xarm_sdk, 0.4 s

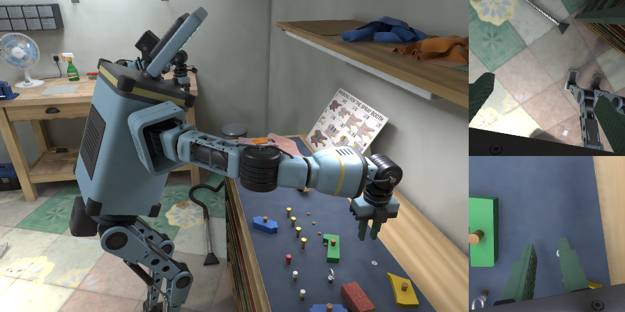R 445 -704 83, 0 1 -100, 91 -42 -1, 24. L 374 415 191, 1 0 -100, -2 -100 0, 110. Base. Camera -233 -1136 711, 45 77 -46, 86 -51 -2
right.set_servo_cartesian([445.4, -704.2, 82.6, -179.7, -0.7, 65.0])
right.set_gripper_position(187)
left.set_servo_cartesian([374.1, 414.9, 191.1, -180.0, -0.7, -1.0])
left.set_gripper_position(850)
base.move(0.0, 0.0, 0.0)

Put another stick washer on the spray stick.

right.set_servo_cartesian([440.2, -736.2, 53.2, -180.1, -0.2, 64.3])
left.set_servo_cartesian([374.4, 414.9, 190.8, -180.0, -0.6, -1.0])
base.move(0.0, 0.1, 0.0)
